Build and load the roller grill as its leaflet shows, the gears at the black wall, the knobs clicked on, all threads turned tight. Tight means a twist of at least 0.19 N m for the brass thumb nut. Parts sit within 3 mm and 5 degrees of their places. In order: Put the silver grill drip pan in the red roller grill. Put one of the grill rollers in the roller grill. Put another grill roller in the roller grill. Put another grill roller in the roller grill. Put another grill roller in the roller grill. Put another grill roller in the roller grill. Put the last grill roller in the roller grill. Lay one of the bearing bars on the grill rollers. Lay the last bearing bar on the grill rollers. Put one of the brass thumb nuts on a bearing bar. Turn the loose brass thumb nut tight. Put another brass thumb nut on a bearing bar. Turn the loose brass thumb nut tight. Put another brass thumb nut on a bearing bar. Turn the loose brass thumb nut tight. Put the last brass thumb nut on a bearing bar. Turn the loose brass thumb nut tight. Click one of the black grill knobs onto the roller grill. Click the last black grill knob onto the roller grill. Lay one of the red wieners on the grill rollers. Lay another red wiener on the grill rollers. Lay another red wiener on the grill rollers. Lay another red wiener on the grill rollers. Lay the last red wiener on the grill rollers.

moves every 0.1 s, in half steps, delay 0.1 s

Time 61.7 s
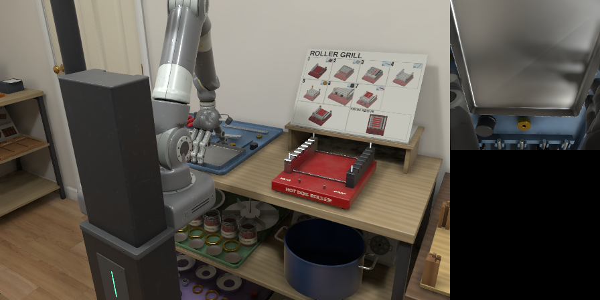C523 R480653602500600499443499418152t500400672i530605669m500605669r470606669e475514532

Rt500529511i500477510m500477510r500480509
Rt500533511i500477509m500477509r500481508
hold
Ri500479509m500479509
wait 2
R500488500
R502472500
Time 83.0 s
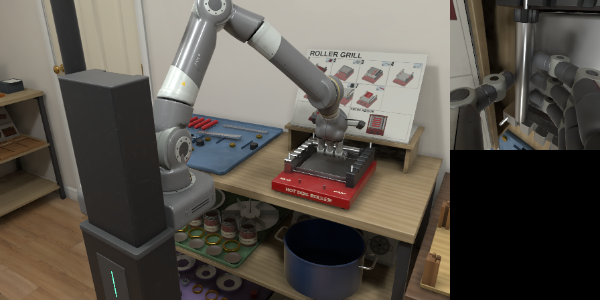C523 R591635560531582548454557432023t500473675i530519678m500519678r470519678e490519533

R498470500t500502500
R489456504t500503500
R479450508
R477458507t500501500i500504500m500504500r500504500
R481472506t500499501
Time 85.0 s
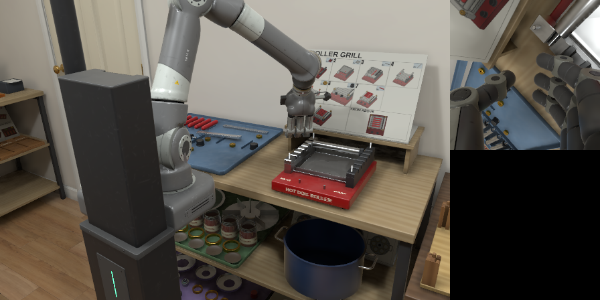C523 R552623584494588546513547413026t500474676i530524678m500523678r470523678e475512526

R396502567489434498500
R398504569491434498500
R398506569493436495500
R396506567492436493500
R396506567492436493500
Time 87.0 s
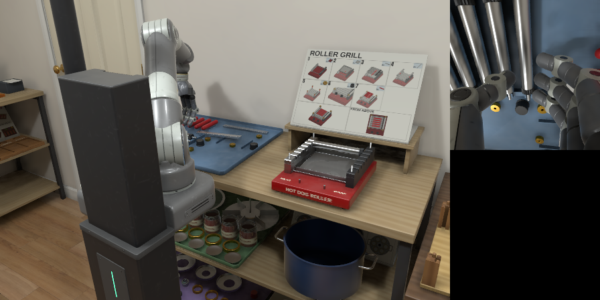C523 R446637653492599489563514576026t500474676i530524678m500523678r470523678e447540566

R488504509504490499500
hold
R500498498
hold
R500502500
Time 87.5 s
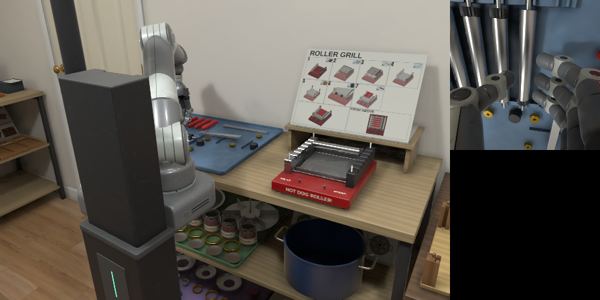C523 R442638656494599490556512582026t500474676i530524678m500523678r470523678e445542568

R500514500
R500526498
R500534498
R500538498
R500534500
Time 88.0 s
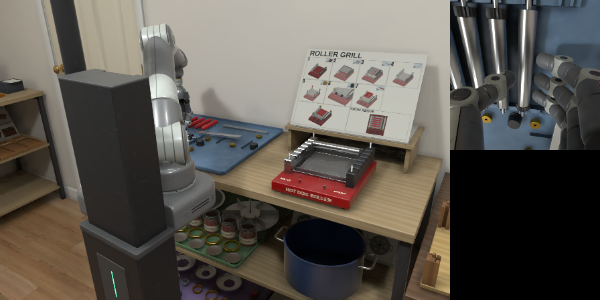C523 R441643655494599490556512582026t500474676i530524678m500523678r470523678e445543569

R500526500
R500514500
hold
R500500498t500499500
hold
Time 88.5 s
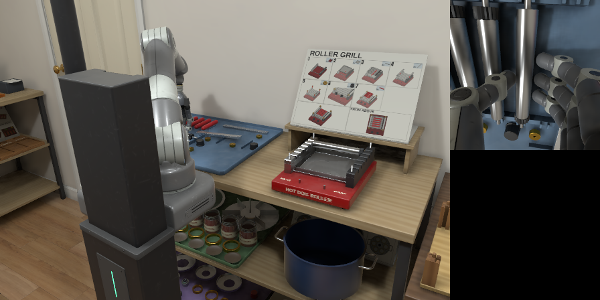C523 R441649656494599490556512582025t500475676i530524678m500523678r470523678e445545570

Ri500496500m500496500r500497500
Ri500495500r500496500
Rm500496500
Ri500495500m500499500r500496500
Rt500500501i500499500r500501500
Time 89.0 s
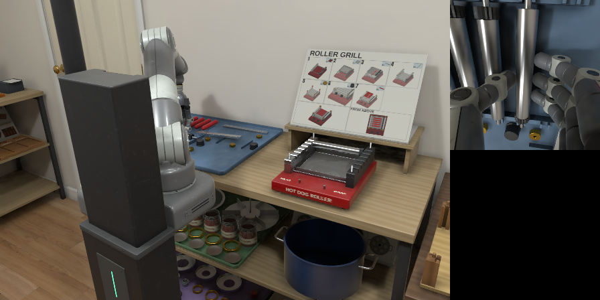C523 R441649656494599490556512582022t500475675i530520678m500521678r470521678e445545570

Rt500509498i500496499m500496499r500497499
Rt500518493i500491496m500491497r500492497
Rt500524490i500487495m500487496r500488496
Rr500488496
Ri500486495m500487496r500487496
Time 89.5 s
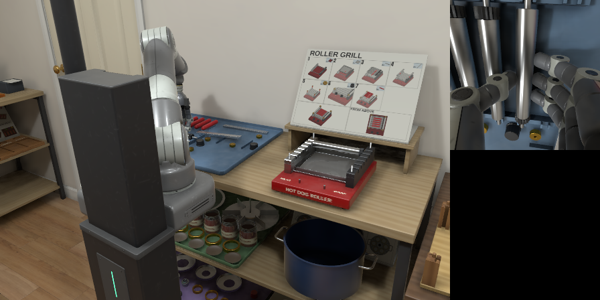C523 R441649655494599490556512582019t500477675i530519678m500520678r470520678e445545570

Rm500487495
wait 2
R500484500
R503466497
R518458488502500500500
R538460476504500499500
R565464458507500496500
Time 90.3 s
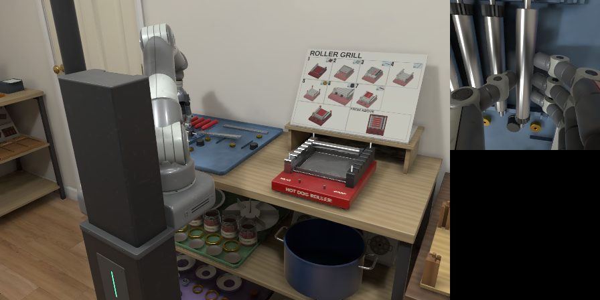C523 R443644654494599491556511582018t500478675i530519678m500519678r470519678e446542568

R586470441511500494500
R596474434511500494500
R598476434511500494500
R600480434511500494500
R600480432511500494500
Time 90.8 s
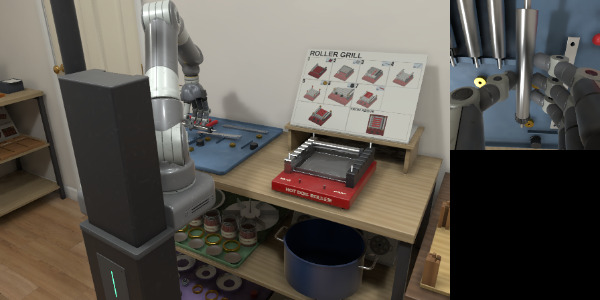C523 R465636639499600501556500583018t500478675i530519678m500519678r470519678e453524551

R600482432513500493500
R600484432513500493500
R600484432510502492500
R600484432510502492500
R598484432511500494500
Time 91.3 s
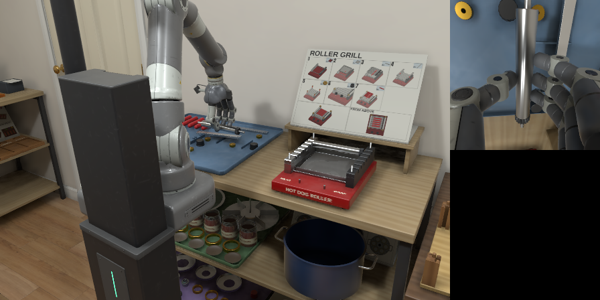C523 R493632620505599513556486582018t500478675i530519678m500519678r470519678e460512531

R600484432511500494500
R600486434510500492500
R600486434510500492500
R600486432513502493500
R602486431513502493500
